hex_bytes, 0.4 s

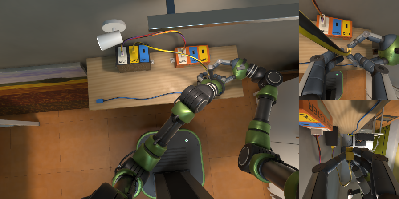R 268 973 241, -96 27 -12, 16 14 -98, 13, tips 0 -14 144, 12 17 146, -12 15 146. L 254 944 222, 15 84 53, 98 -19 2, 25, tips 0 22 146, 12 -20 146, -12 -20 147. Base. Camera 1952, 0 99 13, 100 0 0

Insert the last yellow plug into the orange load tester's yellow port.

800800800800800800FFF8008008008008008008008008007FA80A89A800800800E4E8007A87FD8008477F88008407FD800800800
